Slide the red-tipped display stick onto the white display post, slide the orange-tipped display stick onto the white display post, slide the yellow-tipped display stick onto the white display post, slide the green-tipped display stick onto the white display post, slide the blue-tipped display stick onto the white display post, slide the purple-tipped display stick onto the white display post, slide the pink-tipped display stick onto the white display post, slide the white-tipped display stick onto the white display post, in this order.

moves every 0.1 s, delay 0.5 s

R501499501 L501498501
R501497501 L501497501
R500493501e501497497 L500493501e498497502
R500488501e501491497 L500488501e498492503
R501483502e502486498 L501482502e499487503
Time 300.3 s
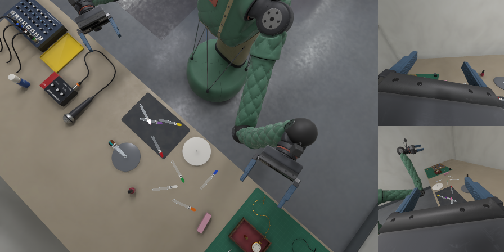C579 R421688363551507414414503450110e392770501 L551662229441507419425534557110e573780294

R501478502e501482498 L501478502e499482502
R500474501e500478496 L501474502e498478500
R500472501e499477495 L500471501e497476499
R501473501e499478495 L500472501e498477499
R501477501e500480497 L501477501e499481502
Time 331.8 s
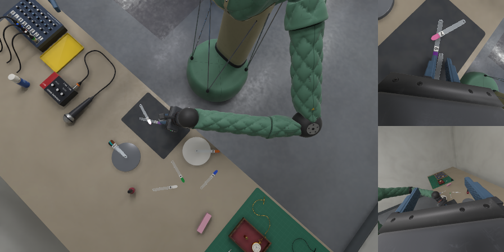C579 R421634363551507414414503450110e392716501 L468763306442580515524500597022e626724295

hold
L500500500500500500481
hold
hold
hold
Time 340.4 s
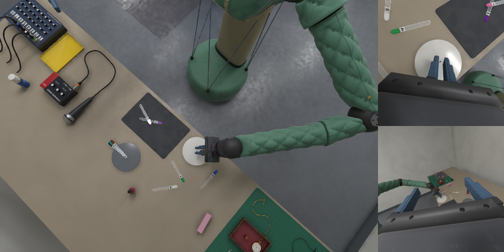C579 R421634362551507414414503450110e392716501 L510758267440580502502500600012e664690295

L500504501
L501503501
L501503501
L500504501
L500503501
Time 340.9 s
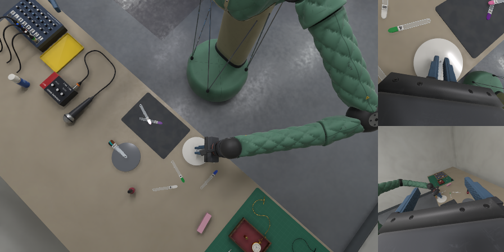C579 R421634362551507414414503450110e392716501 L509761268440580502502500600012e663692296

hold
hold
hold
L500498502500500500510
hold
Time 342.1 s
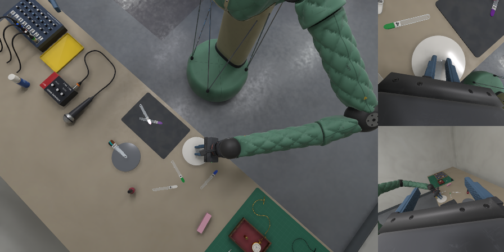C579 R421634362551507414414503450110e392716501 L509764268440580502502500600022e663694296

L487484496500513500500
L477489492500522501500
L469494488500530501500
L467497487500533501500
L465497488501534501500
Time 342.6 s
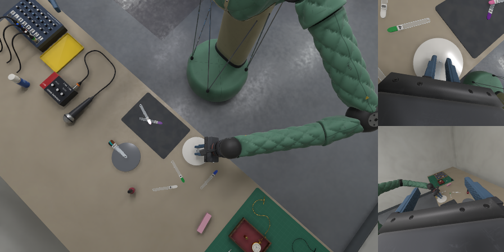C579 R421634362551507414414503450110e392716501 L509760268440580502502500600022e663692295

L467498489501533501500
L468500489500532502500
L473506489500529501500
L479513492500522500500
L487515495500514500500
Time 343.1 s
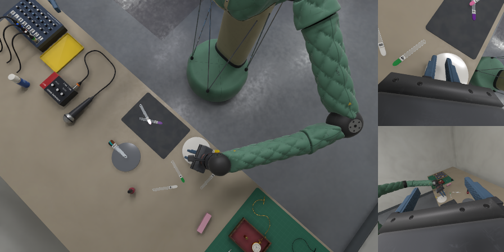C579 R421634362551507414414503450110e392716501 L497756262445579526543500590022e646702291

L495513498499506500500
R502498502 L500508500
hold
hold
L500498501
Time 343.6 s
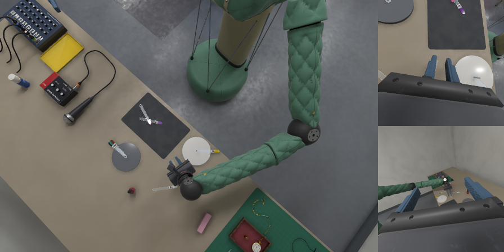C579 R421634362551507414414503450110e392716501 L482759256465577553583500555022e614712285

hold
hold
R500499502
L502498500
R500498502
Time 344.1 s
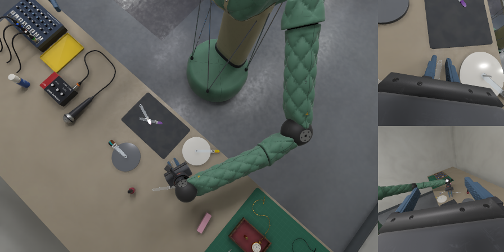C579 R421634363550507414414503450110e392716502 L480763255468578554586500550022e610714285

hold
hold
hold
L500503502500500500497
L500508502500500500497
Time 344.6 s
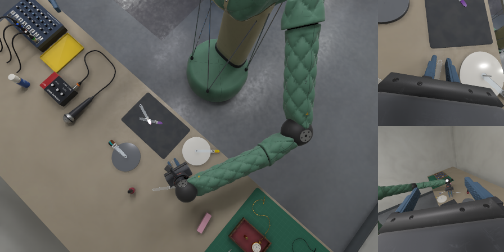C579 R421634362551507414414503449110e392716501 L481763255468578554586500551022e610713285

L500508502
L500505501
hold
hold
L501500501500499500481
hold
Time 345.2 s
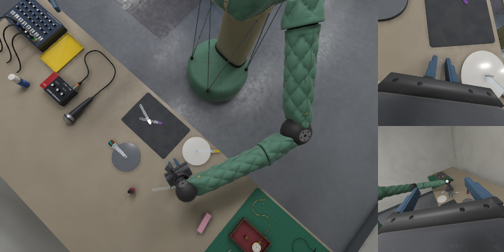C579 R421634362551507414414503450110e392716501 L481766255468578554586500551019e610714285

hold
hold
hold
hold
L501494501
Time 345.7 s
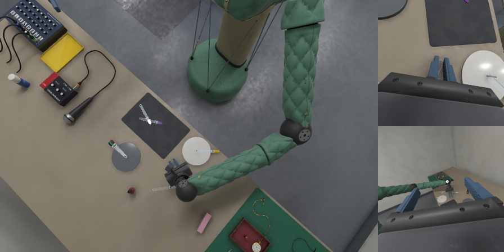C579 R421634363551507414414503450110e392716501 L481767255467577554586500551012e610715286

L501486502
L506473504500495500500
L511466507500489500500
L518473508500483500500
L521485510500479500500
R501499501 L522495510501478501500
L522497510500478501500
L522499510500478500500
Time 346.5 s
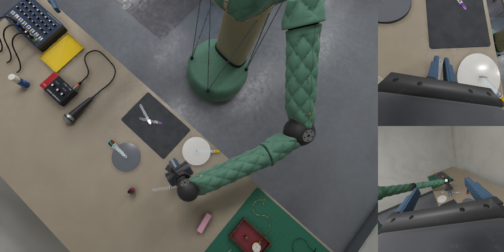C579 R420634362551507414414503449110e392716501 L482760255465578552583500556012e613713285

R499499502 L522499510500477500500
L522498511500478501500
L523498511500478500500
L523499510500478500500
L521500509500479500500
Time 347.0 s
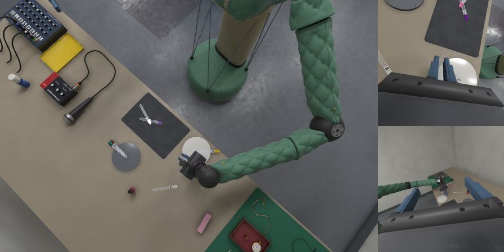C579 R421634362550507414414503450110e392716501 L493755260448578535557500582012e636707288

L517501509500483501500
L514502507500486501500
L509505505500491500500
L504507503
L502505501
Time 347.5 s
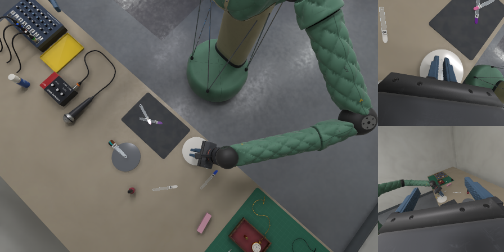C579 R421634363551507414414503449110e392716501 L505755265438578512519500598012e658695293

hold
hold
hold
R500499502
hold
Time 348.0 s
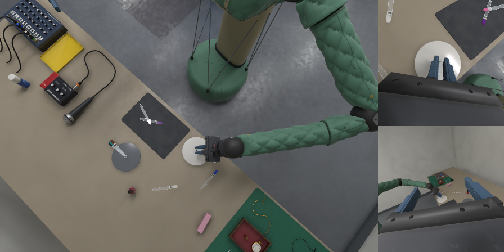C579 R421634362551507414414503450110e392716501 L510758267437577501501500600012e665689296

hold
L499498502
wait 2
L500498501500499500500
hold
L500499501
L500500501
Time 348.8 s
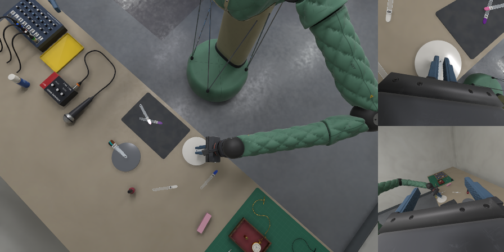C579 R421634362551507414414503450110e392716501 L510758267437577501502500600012e665689296

L500501501
L500502501
L500503502
L500503502
L500505502
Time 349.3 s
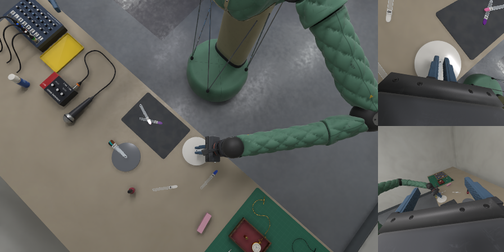C579 R421634362551507414414503450110e392716501 L509758267437577501501500600012e665689296

L500504501
L500504501
L500503501
L500503502
L500503502
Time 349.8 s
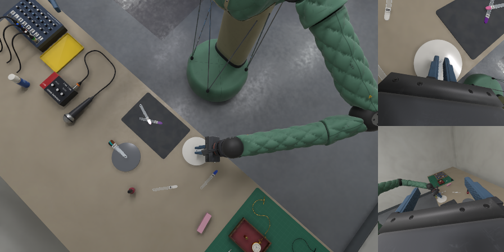C579 R421634362551507414414503450110e392716501 L509760268437577501501500600012e665690296

L500503501
hold
L501499501
hold
hold
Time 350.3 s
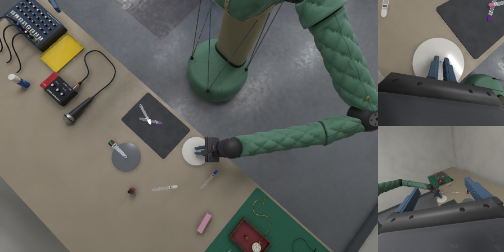C579 R421634362551507414414503450110e392716501 L509763267437577501501500600012e664692296

hold
L500498501500500500510
hold
hold
hold
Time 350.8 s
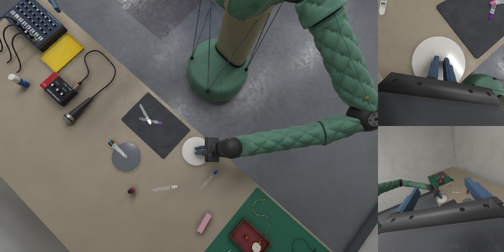C579 R421634362551507414414503450110e392716501 L509764268437577501501500600012e664692296

hold
L500494501
L500490501
L500485501
L501483500500499500500
L502483488500493500500
L503487474500486500500
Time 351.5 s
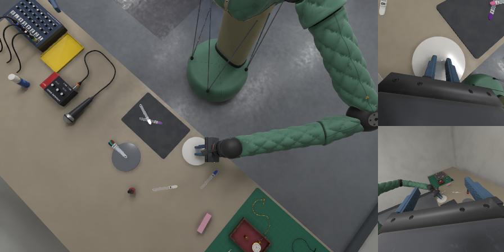C579 R421634362551507414414503450110e392716501 L509764267437577501501500600022e664692296

L505491459499478500500
L506495451499473500500
L507497445499470501500
L507499446500470501500
L508502450500471500500
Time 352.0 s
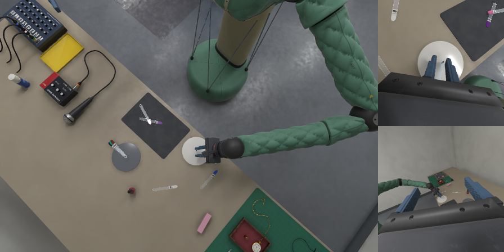C579 R421634362551507414414503450110e392716501 L510757264437577496494499600022e665689296

L507505455499474500500
L505510466498480500500
L504515478499487500500
L502514490499493500500
L501509498
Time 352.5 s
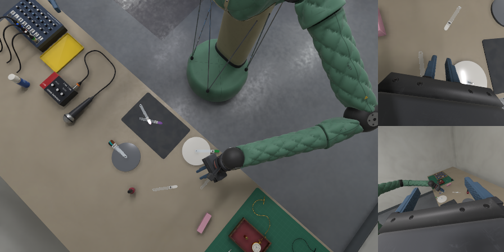C579 R421634362551507414414503450110e392716501 L513756237445577467447499585022e663694296

L500504502
hold
hold
hold
L501503501500500500497
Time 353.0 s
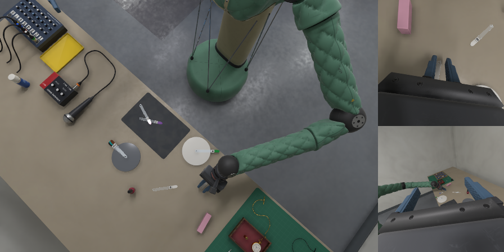C579 R421634362551507414414503450110e392716501 L515763223456577453427500568022e656705297

L501507501500500500497
L501508501
L500505501e493505498
hold
L500500501
hold
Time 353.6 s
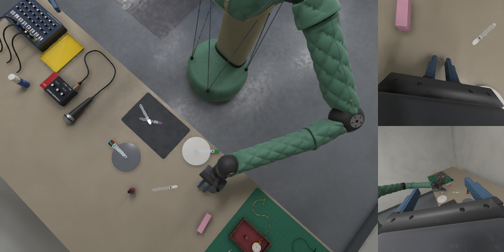C579 R421634362551507414414503450110e392716501 L516765223456577453427500568019e656706298

L500500501500500500481
hold
hold
hold
hold
hold
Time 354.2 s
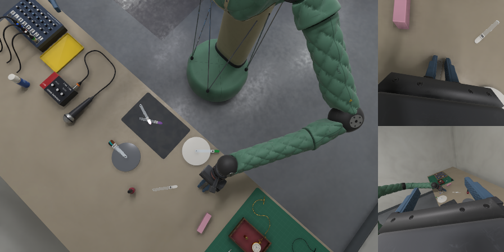C579 R421634362551507414414503450110e392716501 L516767223456576453427500568019e656707298

L500493502
L500485504500501500500
L499473513500506500500
L497467525500513500500
L495474537500520500500
L494485547500525500500
L494494551500527500500
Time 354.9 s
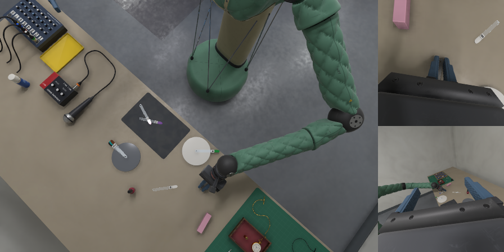C579 R421634362551507414414503450110e392716501 L515766223456576453427500568012e656706298

L494498552501527500500
L494500550501526500500
L493499549500526501500
L495501542500522501500
L496502534501518500500
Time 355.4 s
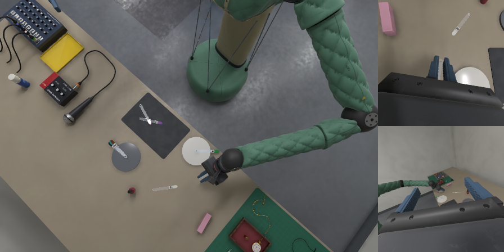C579 R421634363551507414414503450110e392716501 L513755237446576466447500585012e662695296

L498506521501511500500
L499507510500505500500
L500505503
hold
hold
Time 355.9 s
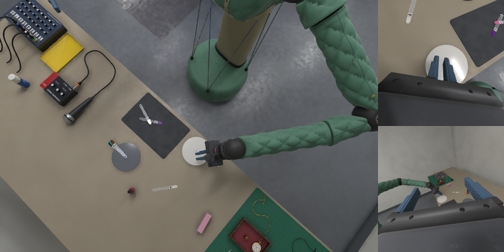C579 R421634362551507414414503450110e392716501 L510755262436576493489501599012e666688296

hold
L500499502
L500500502
L500501502
L500502501
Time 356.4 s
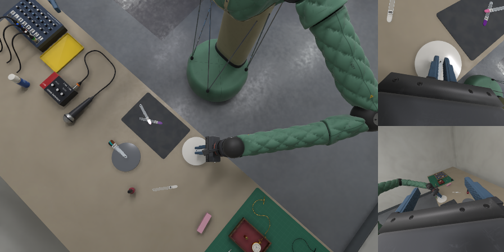C579 R421634362551507414414503450110e392716501 L509758267435576500500500600012e665689296

L500503501
L500503501
L500503502
L500503502
L500503502
L500503501
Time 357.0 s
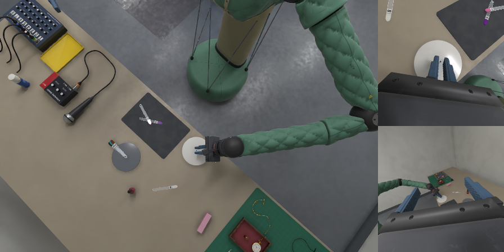C579 R421634362551507414414503450110e392716501 L509759267435576500500500600012e665690296

L501503501
L501503501
L500502502
hold
L500499501
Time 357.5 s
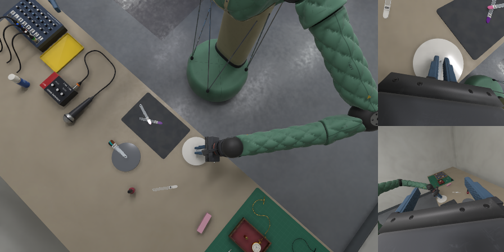C579 R421634362551507414414503450110e392716501 L509762268435576500500500600012e665691296

hold
hold
hold
L500498501500500500510
hold
hold
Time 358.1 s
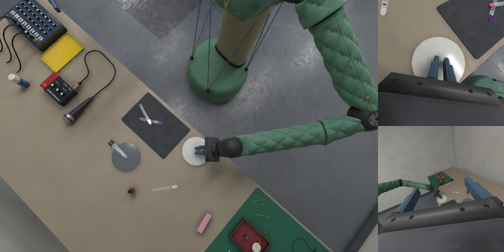C579 R421634362551507414414503450110e392716501 L509764268435576500500500600012e665692296

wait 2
L500495502
L500490502
L501486501
L499483503500501500500
L490484510500505500500
L479486519500509500500
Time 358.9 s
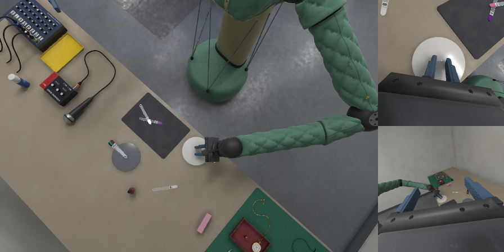C579 R421634362551507414414503450110e392716501 L509764267435576500500500600022e665692296

L467491528500514500500
L461496533500517499500e460534492
R500499502 L457498536500518499500
L457497536499518499500
L457498538499518500500
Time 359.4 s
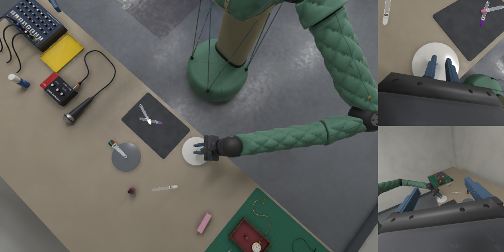C579 R421634362550507414414503450110e392716501 L506757270436576503504500600022e664690296

L459498537500518500500
L460498536500518499500
L459498536499518499500
L459498535499518499500
L458498537500518500500
